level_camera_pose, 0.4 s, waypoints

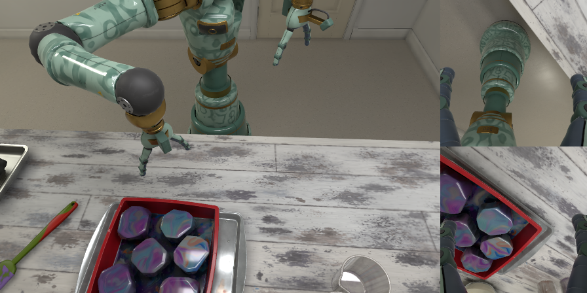R -126 431 292, 0 100 0, 82 0 58, 83, tips 0 -50 96, 0 49 97. L 136 345 499, 0 100 0, -76 0 -65, 83, tips 0 50 96, 0 -49 97. Camera 1463, -4 80 59, 100 5 0
R469608323500600500582500558083t500500500i500500500 L534586375500600500424500435083t500500500i500500500

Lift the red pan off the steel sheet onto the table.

R472626317500600500587500550083
